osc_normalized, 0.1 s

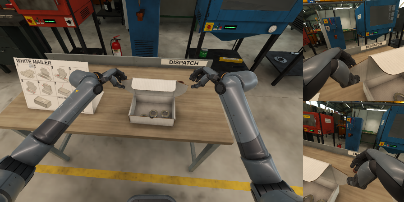R 617 -205 1026, 22 52 -83, 97 -9 21, 30, tips 17 24 123, 26 70 125, 6 70 125, -15 70 121. L 655 150 984, 14 -55 -82, -97 8 -22, 24, tips 17 -26 123, 25 -67 125, 6 -67 124, -14 -68 121. Base. Head 0 50. Camera 127 0 1464, 64 0 -77, 0 -100 0

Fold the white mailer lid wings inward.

[0.004, 0.013, -0.022, 0.000, 0.000, -0.007, 0.39, 0.000, 0.000, 0.000, 0.000, 0.000, 0.000, 0.000, 0.000, 0.000, 0.000, 0.000, 0.000, 0.000, 0.000, 0.000, 0.000, 0.000, 0.000, 0.49, 0.000, 0.000, 0.000, 0.000, 0.000, 0.000, 0.000, 0.000, 0.000, 0.000, 0.000, 0.000, 0.000, 0.000, 0.000, 0.000, 0.000]
